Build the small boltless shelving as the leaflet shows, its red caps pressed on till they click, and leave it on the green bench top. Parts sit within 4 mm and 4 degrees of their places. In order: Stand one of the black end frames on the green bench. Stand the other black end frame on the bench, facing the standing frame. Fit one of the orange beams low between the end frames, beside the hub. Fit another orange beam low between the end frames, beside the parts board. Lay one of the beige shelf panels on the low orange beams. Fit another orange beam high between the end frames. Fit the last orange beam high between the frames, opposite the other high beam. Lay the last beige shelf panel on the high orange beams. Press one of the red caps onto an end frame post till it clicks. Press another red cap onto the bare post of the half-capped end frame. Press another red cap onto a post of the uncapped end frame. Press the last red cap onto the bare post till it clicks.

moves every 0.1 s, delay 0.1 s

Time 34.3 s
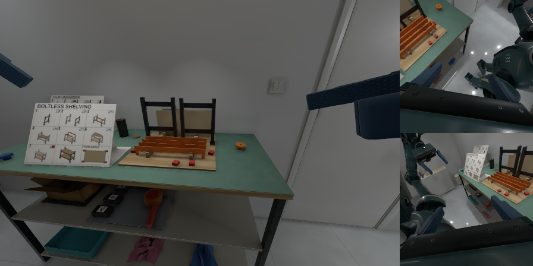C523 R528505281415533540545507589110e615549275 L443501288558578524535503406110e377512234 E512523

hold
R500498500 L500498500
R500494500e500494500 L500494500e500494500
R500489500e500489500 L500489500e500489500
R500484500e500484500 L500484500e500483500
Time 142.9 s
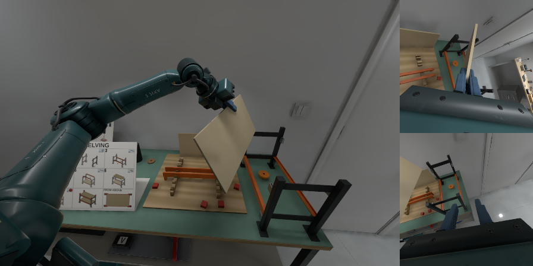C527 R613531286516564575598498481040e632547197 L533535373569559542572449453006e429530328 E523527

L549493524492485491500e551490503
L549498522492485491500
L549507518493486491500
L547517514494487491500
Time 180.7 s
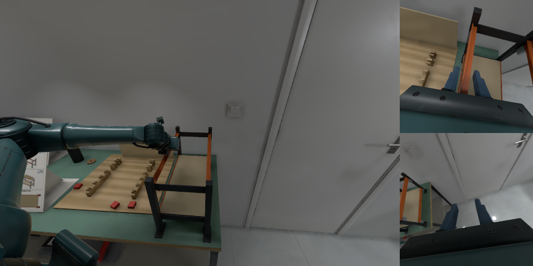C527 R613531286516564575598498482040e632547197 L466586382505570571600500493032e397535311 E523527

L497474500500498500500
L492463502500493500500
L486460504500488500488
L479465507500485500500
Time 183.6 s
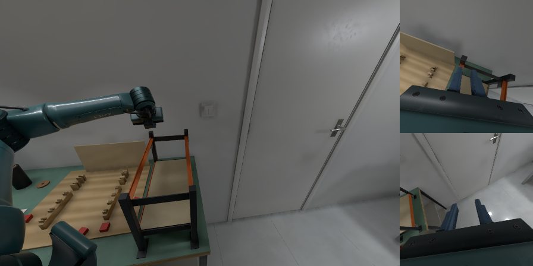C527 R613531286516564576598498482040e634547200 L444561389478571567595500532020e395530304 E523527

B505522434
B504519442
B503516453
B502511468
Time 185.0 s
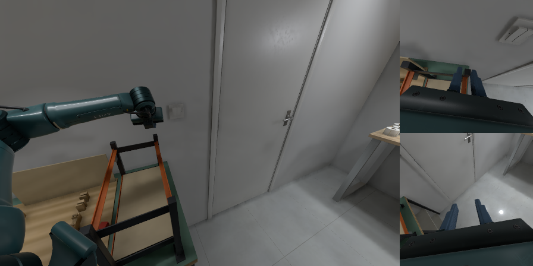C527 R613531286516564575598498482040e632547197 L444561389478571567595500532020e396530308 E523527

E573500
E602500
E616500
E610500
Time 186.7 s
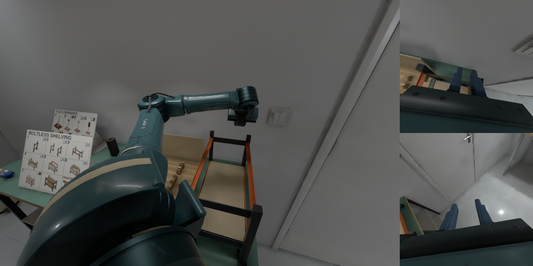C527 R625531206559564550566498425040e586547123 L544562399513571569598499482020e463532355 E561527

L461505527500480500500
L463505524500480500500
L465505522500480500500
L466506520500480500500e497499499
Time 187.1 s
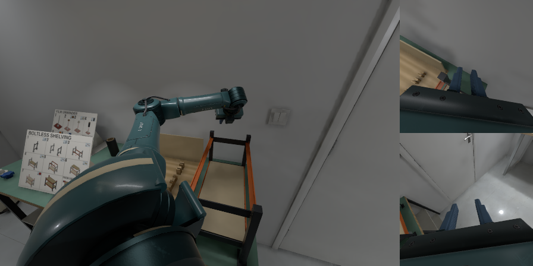C527 R625531206559564550566498425040e586547123 L527564410493572569599499511020e459535355 E561527

L467507518500481500500
L467507516500481500500
L466508515500480501500
L467509514500480500500
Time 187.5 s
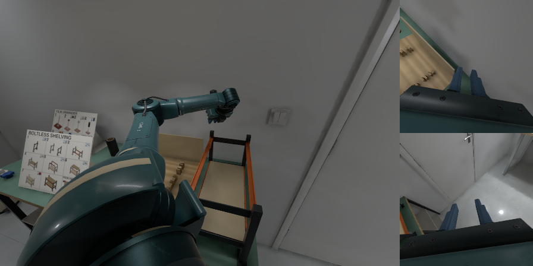C527 R625531206559564550566498425040e586547123 L513567417474572565592499538020e458535355 E561527

L467509513500480500500
L467510512500480500500
L467511511500481500500
L466513510500481500500
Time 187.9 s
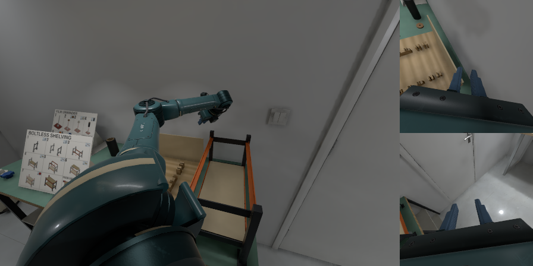C527 R625531206559564550566498425040e586547123 L499571423456572554577500563020e458536355 E561527

L465513509500480500500
L464514508500480500500
L463515508500481500500
L461517509500481500500
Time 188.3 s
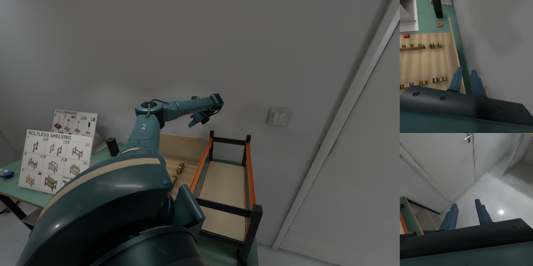C527 R625531206559564550566498425040e586547123 L484577426443572539556500583020e459538355 E561527

L459518509500481500500
L457519510500481500500
L458519510500483500500
L467517508500489499500
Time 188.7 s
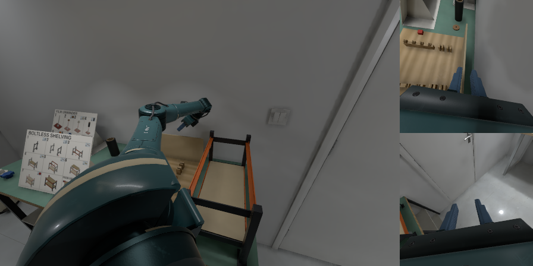C527 R625531206559564550566498425040e586547123 L466585430434572521531500595020e460540356 E561527

L478514505500495499500
L488508503500498500500
L496503501
hold
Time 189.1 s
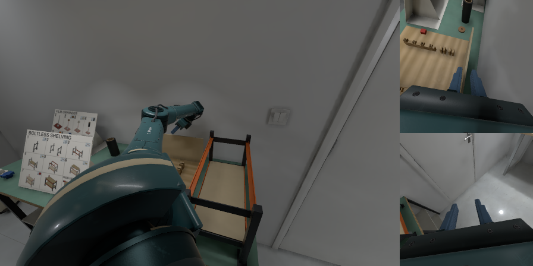C527 R625531206559564550566498425040e586547123 L458590432433573516523500597020e461542356 E561527

hold
L495506501
L490512502
L485515503
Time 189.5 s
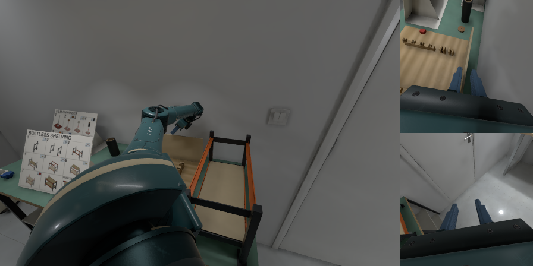C527 R625531206559564550566498425040e586547123 L457592432433573516523500597020e461542356 E561527

L485515504
L485515504
L487514504
L490511503
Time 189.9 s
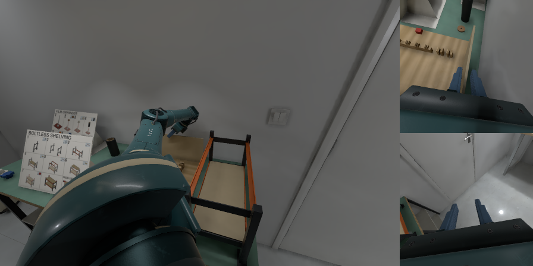C527 R625531206559564550566498425040e586547123 L450598434433573516523500597020e460544356 E561527

L493508502
L497504501
hold
L500500500
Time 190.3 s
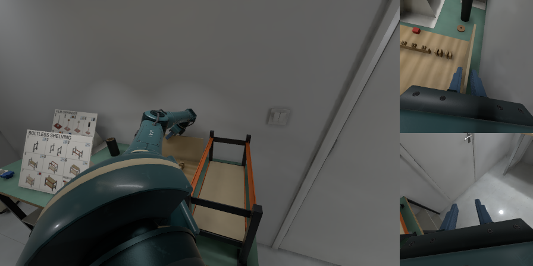C527 R625531206559564550566498425040e586547123 L448601434433573516523500597020e460545356 E561527

L500500500500500500480
hold
hold
hold
hold
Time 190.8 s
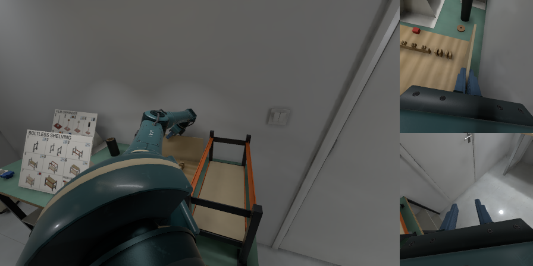C527 R625531206559564550566498425040e586547123 L448601434433573516523500597006e460545356 E561527

hold
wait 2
L500486500500501500500
L501471500500502499500e490488496
L501457500501505496500
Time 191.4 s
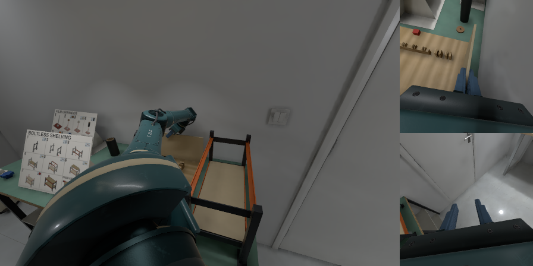C527 R625531206559564550566498425040e586547123 L448597434433573517524500597006e460545356 E561527

L502449501501508495500
L501446501501510494500
L503446502502512494500
L503447501502513494500
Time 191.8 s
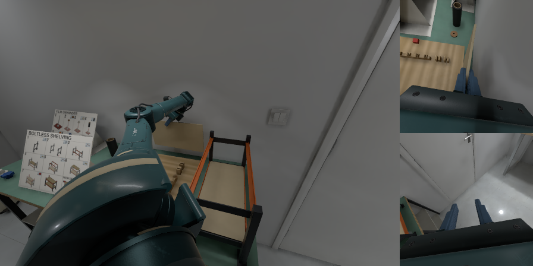C527 R625531206559564550566498425040e586547123 L449577435442577526537496593006e451541353 E561527

L504446501502513494500
L505447500502512493500
L507448499501511494500
L509456497501509496500
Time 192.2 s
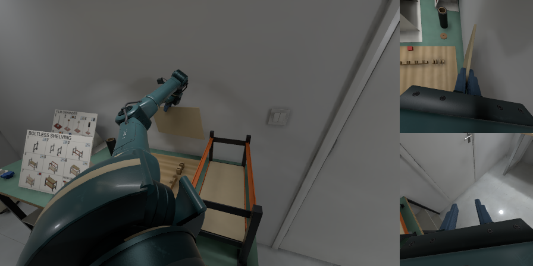C527 R625531206559564550566498425040e586547123 L450555435456581538553489584006e446540351 E561527

L509466495501506497500
L506481496
L502493499
hold
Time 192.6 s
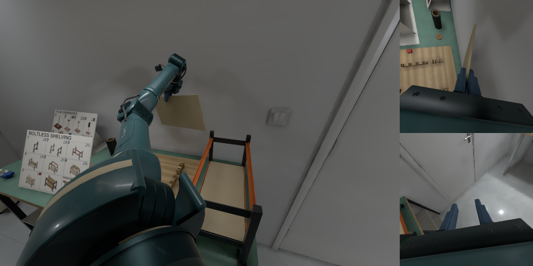C527 R625531206559564550566498425040e586547123 L453543434461582542559487580006e448536352 E561527

hold
hold
L501499499 B500497504
L501499499500500499500 B500492512
B501486521
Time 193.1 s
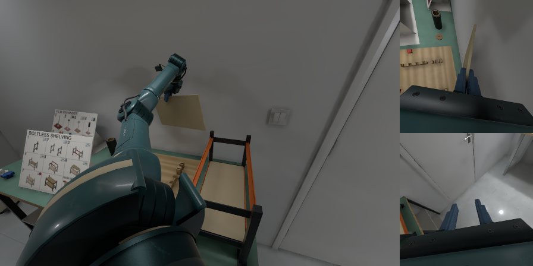C527 R625531206559564550566498425040e586547123 L453543434461582542559487580006e449536352 E561527

B502481529
B502477537
B502473544
B502469549
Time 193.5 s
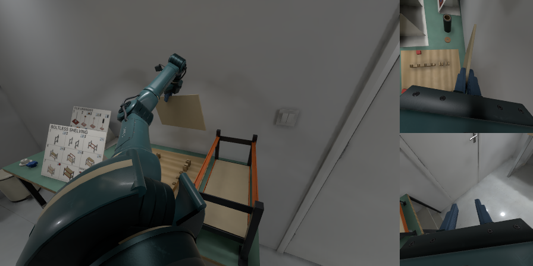C527 R625531206559564550566498425040e586547123 L453543434461582542559487580006e448536352 E561527

B503465553
B504464556
B504463558
B504463558
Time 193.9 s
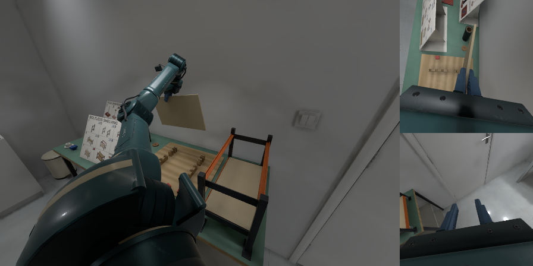C527 R625531206559564550566498425040e586547123 L453543434462582542559486580006e448536352 E561527

B503463558
B503465556
B503467552
B503470547
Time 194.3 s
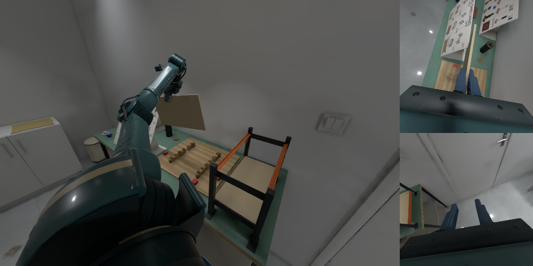C527 R625531206559564550566498425040e586547123 L453543434462582542559486580006e448536352 E561527

B502473541
B502478534
B501483526
B501489518
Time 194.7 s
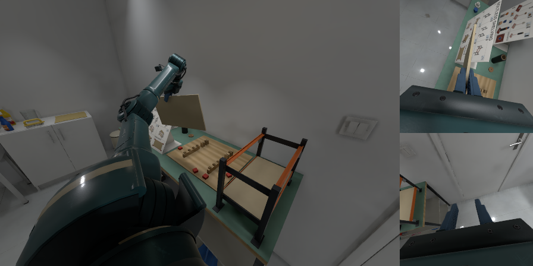C527 R625531206559564550566498425040e586547123 L453543434462582542559486580006e448536352 E561527

B500494509
hold
hold
hold
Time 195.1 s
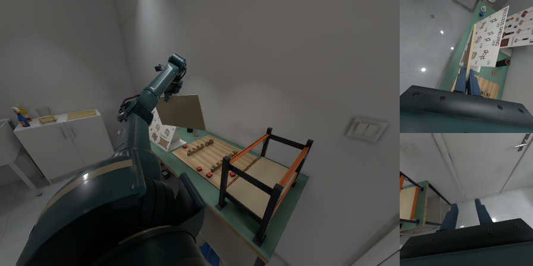C527 R625531206559564550566498425040e586547123 L453543434461582542559487580006e448536352 E561527

hold
hold
L515496502500503498500
L530493506501506497500
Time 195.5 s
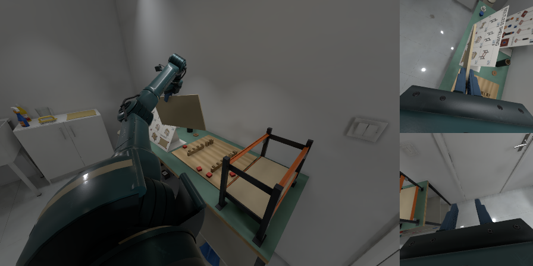C527 R625531206559564550566498425040e586547123 L453543434462582542559487580006e448536352 E561527

L545489508502509495500
L553488509502512494500
L557488510502515493500
L557488510502516492500
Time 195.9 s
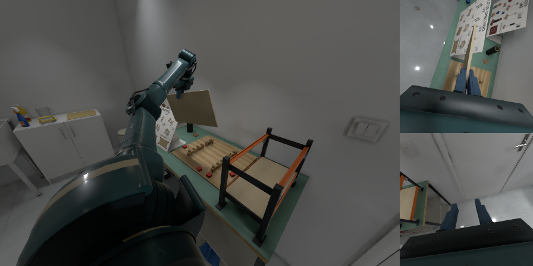C527 R625531206559564550566498425040e586547123 L473539438474583549569480570006e455531353 E561527

L555488509502517491500
L554488507502517491500
L552490504502517491500
L551491501502517491500
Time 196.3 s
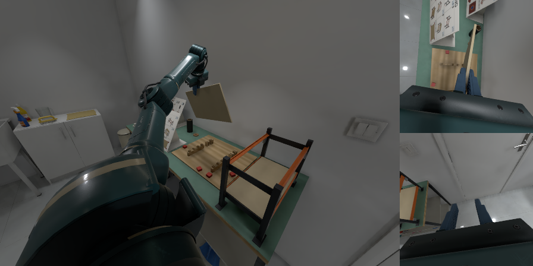C527 R625531206559564550566498425040e586547123 L496534442497583555580469551006e465526355 E561527

L549492497502517491500
L548492494503517491500
L547493490503517492500e503499500
L545494486502517492500
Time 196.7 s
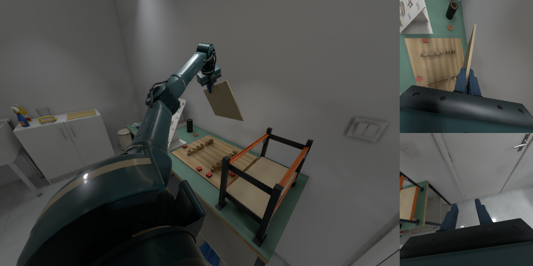C527 R625531206559564550566498425040e586547123 L517531441521580556586457529006e471525355 E561527

L544495481501517491500
L542497478502517491500
L539499475502517491500
L537500472502517491500
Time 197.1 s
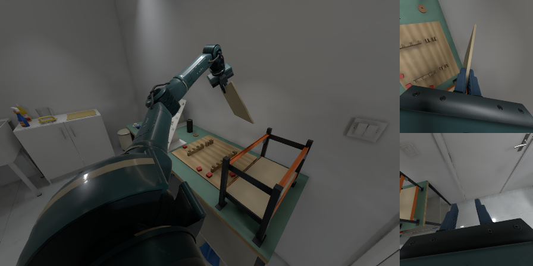C527 R625531206559564550566498425040e585547123 L535530433544574551584446506006e470527355 E561527

L535500468501517491500
L533501465501517491500
L531503461501517492500
L530504459502517492500
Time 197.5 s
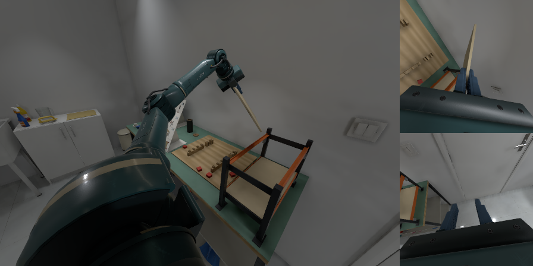C527 R625531206559564550566498425040e585547123 L550531420564566540576436484006e466532356 E561527

L531506456502517491500
L531508455501516491500
L531512455501516492500
L530515455501516492500e496506500
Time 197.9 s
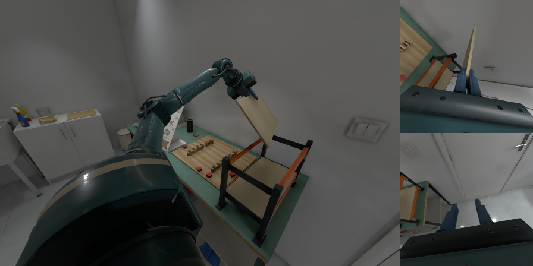C527 R625531206559564550566498425040e585547123 L564534402579556525561429465006e462537356 E561527

L527523460501514493500e493507499
L521528467501511494500
L512528480500508496500
L504523492500505498500
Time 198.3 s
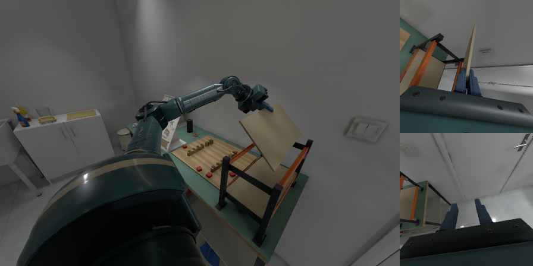C527 R625531206559564550566498425040e586547123 L574544386587548511547425453006e460540356 E561527

L500513499
hold
hold
hold
L500499500499500500500
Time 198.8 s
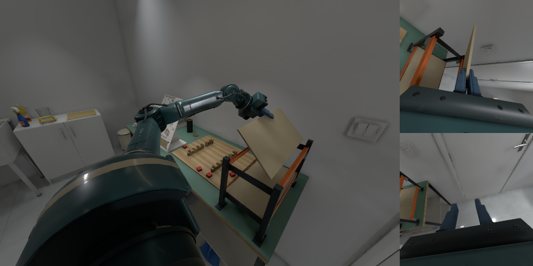C527 R625531206559564550566498425040e585547123 L575548385588547509545425451006e458542356 E561527

L500502499
L501506497498500500500
L502509496
L502508497
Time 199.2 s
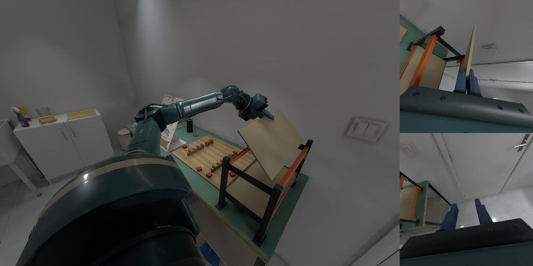C527 R625531206559564550566498425040e586547123 L575550385588547508545425452006e458542356 E561527

L501505498
hold
L500500499
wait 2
L500501499499500500500
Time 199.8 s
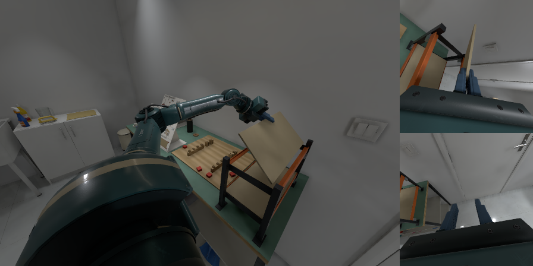C527 R625531206559564550566498425040e585547123 L576552384588547508545425452006e458542356 E561527

L500503498
L500504499498500501500
L501503500
L502502501499500501500
